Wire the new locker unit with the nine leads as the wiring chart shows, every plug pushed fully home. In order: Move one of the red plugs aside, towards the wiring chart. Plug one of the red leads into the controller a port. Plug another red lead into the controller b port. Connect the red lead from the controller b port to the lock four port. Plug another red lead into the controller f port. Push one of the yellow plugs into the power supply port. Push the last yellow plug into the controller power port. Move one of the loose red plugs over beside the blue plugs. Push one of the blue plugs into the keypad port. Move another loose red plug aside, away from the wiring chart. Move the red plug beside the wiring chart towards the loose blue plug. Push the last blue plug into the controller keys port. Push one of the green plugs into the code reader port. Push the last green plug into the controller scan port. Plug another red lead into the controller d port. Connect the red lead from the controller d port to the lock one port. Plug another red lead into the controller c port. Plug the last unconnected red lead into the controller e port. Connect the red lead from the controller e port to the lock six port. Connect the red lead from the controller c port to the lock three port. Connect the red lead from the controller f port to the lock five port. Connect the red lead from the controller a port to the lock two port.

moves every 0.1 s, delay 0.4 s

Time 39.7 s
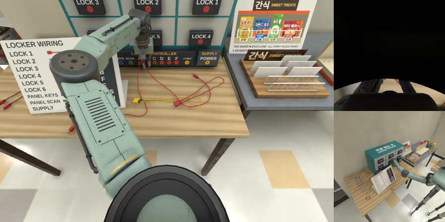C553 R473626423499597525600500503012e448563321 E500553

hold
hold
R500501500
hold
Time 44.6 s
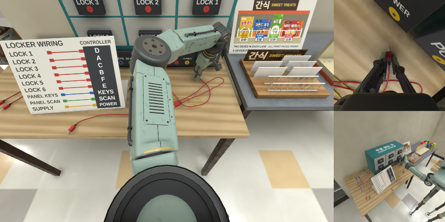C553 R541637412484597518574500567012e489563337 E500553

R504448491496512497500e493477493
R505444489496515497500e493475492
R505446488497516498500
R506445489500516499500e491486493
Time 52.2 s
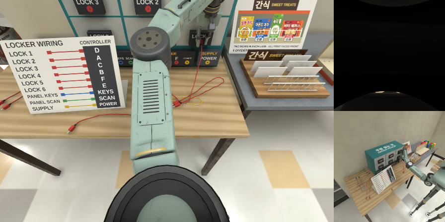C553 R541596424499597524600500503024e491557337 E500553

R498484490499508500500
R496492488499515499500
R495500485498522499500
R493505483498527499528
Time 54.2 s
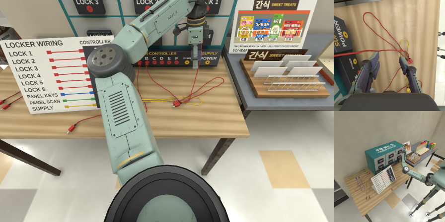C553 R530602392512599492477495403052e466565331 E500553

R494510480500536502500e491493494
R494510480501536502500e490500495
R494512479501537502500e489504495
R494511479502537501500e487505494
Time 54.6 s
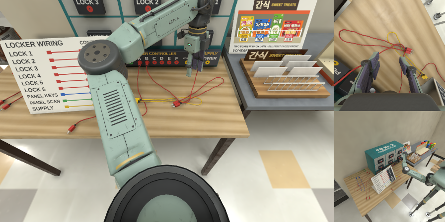C553 R528607383502599488429493430052e462561329 E500553

R494511479502537501500e486505493
R494510480502535501500e485506492
R493511479502536501500e484506491
R493511479502537501500e481508489
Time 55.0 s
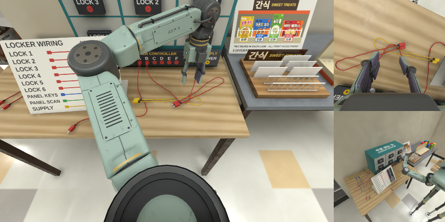C553 R525612374493599491403492477052e458560327 E500553

R493512479502536500500e481509488
R493514481502535500500e481509487
R492515484501531500500e481511487
R493515489501523499500e485512489
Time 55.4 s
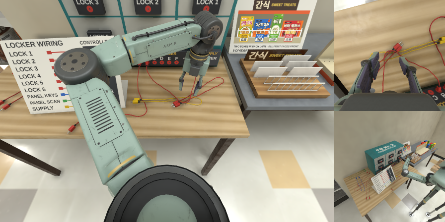C553 R523617365489599500405490530052e451563323 E500553

R494516495500515499500e489511492
R496512498500508500500
R499505500
hold
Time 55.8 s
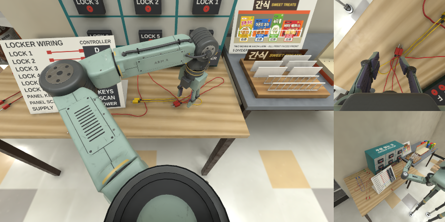C553 R519622357491599508431488571052e443567318 E500553

hold
R498508503
R496516505
R497518503
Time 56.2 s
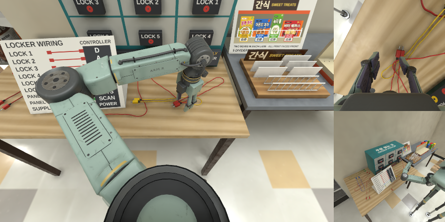C553 R518626356493599509439488578052e440570315 E500553

R499516502
R500513500
R500509500
R500506500
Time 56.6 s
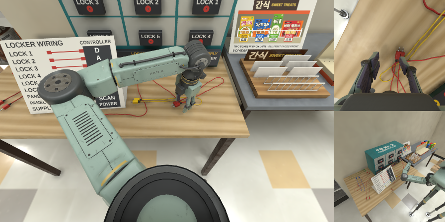C553 R517631358492599509439488578052e439572315 E500553

R500504500
hold
R500502499
R503502496
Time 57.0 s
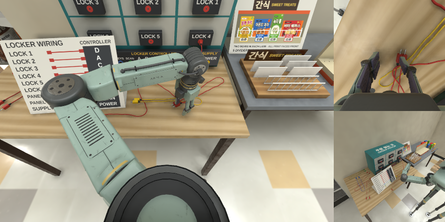C553 R517636358493599509438488578052e439575315 E500553

R506502492
R510502487
R513502484e504500504
R514502482e506497505
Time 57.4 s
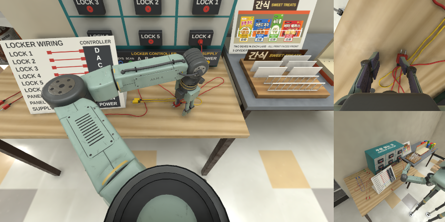C553 R517636358492599510438488578052e439576315 E500553

R515501481
R514499482
R513499484
R508500489
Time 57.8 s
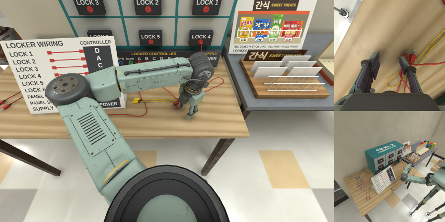C553 R522637352492599510438488578052e441576316 E500553

R504499495
R502495498
R499489502499500500484
R491479516495497502500
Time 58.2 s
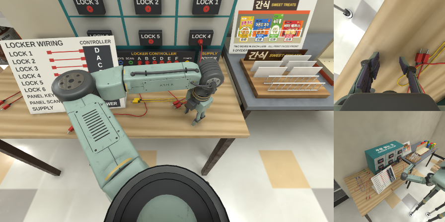C553 R527637345492599509438488578052e444575319 E500553

R482474532491494504500
R476482543488492505500
R474494545487491505500e513493509
R477501538488492504500e515485509
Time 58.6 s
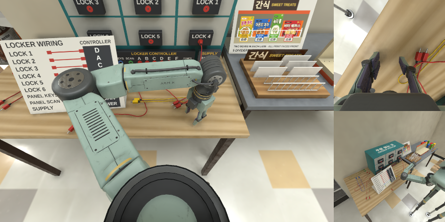C553 R527633345492599508438489578048e444574320 E500553

R482501531491493503500e515482508
R490500517496497502500
hold
R500501500
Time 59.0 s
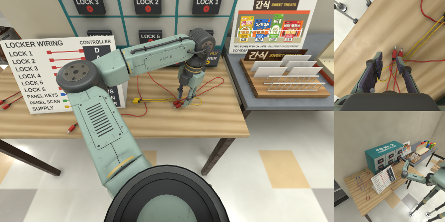C553 R517627363486598488429498571036e448570322 E500553

hold
R499502497501501499510
R496508479507508493500
R493515459514516485500
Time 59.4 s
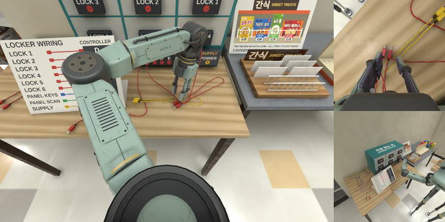C553 R513627369484597481427501568036e452566324 E500553

R493517460514515485500e446519454
R498517481507507492500e475511476
R501518495e494508494
R500515499e501509501
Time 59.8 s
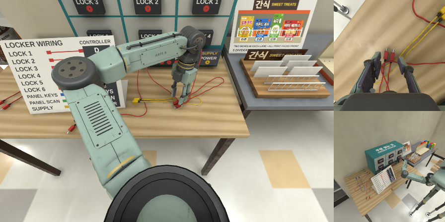C553 R512630363490599490433501574046e447567321 E500553

R499509500
R500504500500500500500
R502501497
R505501491
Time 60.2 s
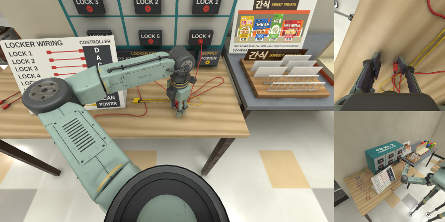C553 R511637355500600500441500580046e433573309 E500553

R509501487
R512501485
R514501485
R515501487
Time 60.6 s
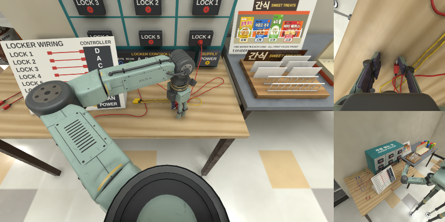C553 R512639354500600500440500580046e433576309 E500553

R511497491
R503491498
R499482506498493502490e506485505
R500473514495481505500e515478513
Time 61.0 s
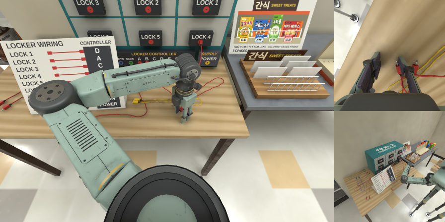C553 R517639348500600500441500580046e434576310 E500553

R502475522493471507500e523480519
R500486527490465508500e525486520
R498495527489465507500e523494518
R498498523491471505500e517499513
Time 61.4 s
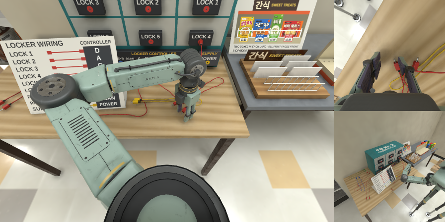C553 R519633348498600498434500575045e436573312 E500553

R499500515494481503500e511501508
R499500506498492501500
hold
R500500500501500500500
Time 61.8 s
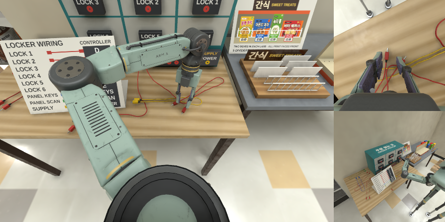C553 R518627359493598480406500535036e446567320 E500553

hold
R502500499500504500485
R505500496500511499500
R507501494501516499500
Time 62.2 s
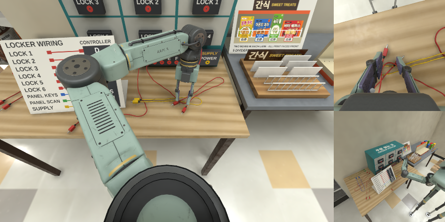C553 R518627362494597476403500523036e449567323 E500553

R508502494501517500500
R506507495500514500500e506500504
R503514498500508500500
R501520499
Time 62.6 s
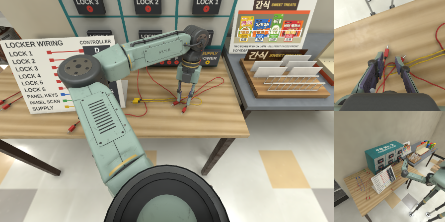C553 R519627361492597477406500534027e450567323 E500553

R501522499
R500517500
hold
R500502500500500499479
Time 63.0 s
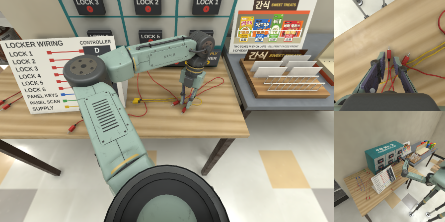C553 R521631359488597480413500549021e452568324 E500553

hold
hold
hold
hold
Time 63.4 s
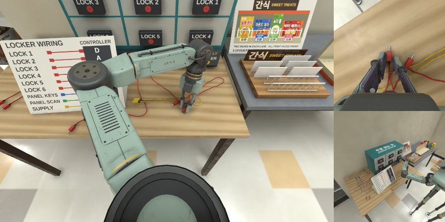C553 R521637359488597480413500549021e452572325 E500553

hold
hold
hold
R501491501501498500500
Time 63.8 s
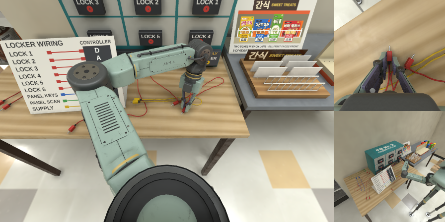C553 R522637359489597480413501549012e451573325 E500553

R502475502501493500500e499484498
R503463504502486499500e499479497
R505458507504478499500e497478495
R504457511504471499500e498478495
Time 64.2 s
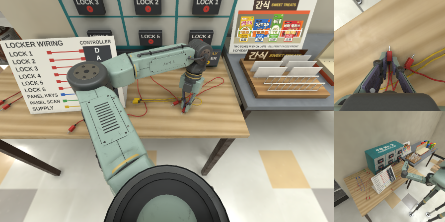C553 R522637359489597480413501549012e451573325 E500553

R500456516504468499500e498477494
R496457521504468499500e499475493
R492458523505470500500
R492465520504476501500
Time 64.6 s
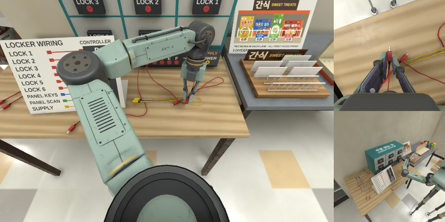C553 R523621362495598482403500525012e451565323 E500553

R493475516503483501500
R496486510501490500500
hold
hold
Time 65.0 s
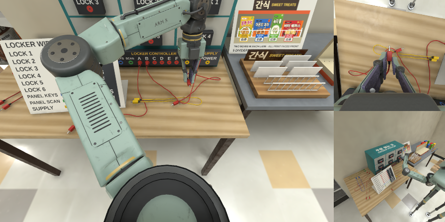C553 R521601371503599489403501476012e450552320 E500553

hold
hold
R499503505500489500500e500497499
R498505511499478500500e502496500
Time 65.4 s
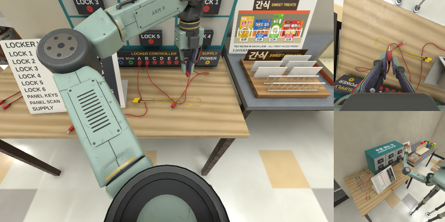C553 R520597374504599490406501467012e451551320 E500553

R497507516499471499500e502499501
R497508518499467499500e501501501
R497508518499466499500e501500501
R497508518499465499500
R497509518500465499500
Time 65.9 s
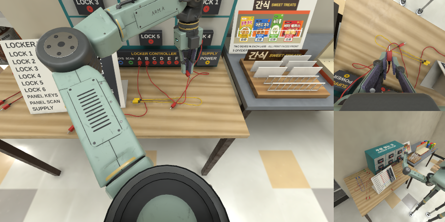C553 R519598376506599490412500453012e451550320 E500553

R496509517500466499500e499499499
R496509517500465498500e499496498
R497508517500465498500e499497498
R497508518500464498500e500499500
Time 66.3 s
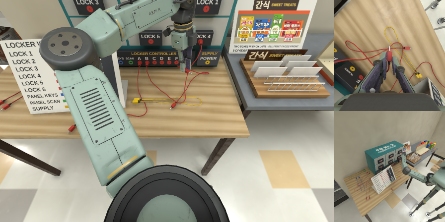C553 R518602384512599493447500415012e452551320 E500553

R498508517501466499500e501498500
R498509517501465499500e501497499
R497509517501465498500e502496500
R497508518501465498500e504495501
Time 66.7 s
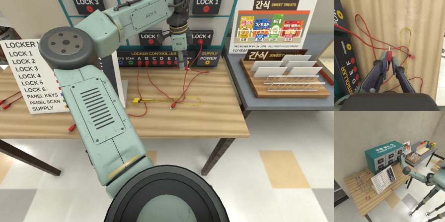C553 R516606392516599500497500400012e452550320 E500553

R497508518501464499500e506494501
R498509517502464499500e506500504
R499509517502465499500e505507506
R499509517502465499500e509505508
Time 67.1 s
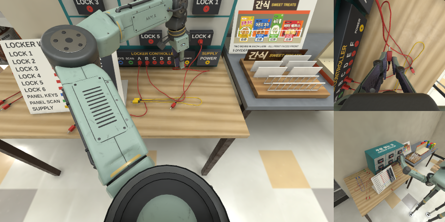C553 R515610399516598509547500412012e453549320 E500553

R498508517502466499500e513499508
R498509516502468500500e515497507
R498511515502472500500e516498508
R499514511501480500500
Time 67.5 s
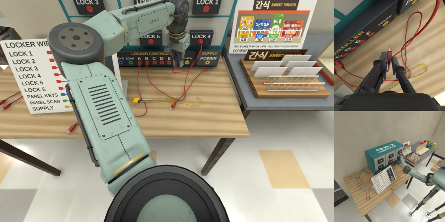C553 R514613407511598518585500448012e455550322 E500553

R500516508501488500500
R500519505
R500519503
R500512502500500500500
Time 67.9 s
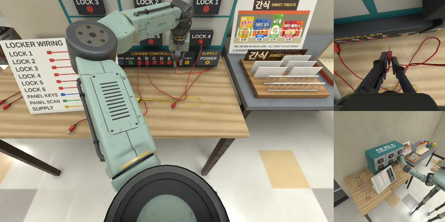C553 R514618414502597523600500493012e462549326 E500553

hold
hold
hold
hold
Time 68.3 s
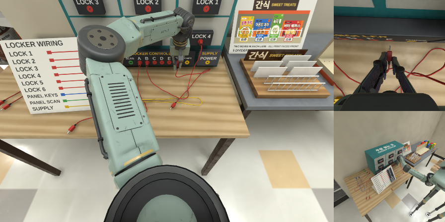C553 R514625416499597524600500503012e464553328 E500553

R499499503
R498499507500499500500
R499499507
R500500506
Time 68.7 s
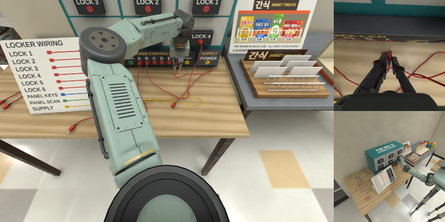C553 R514626417499597524600500503012e464554328 E500553

R500500505
R500500505
hold
hold
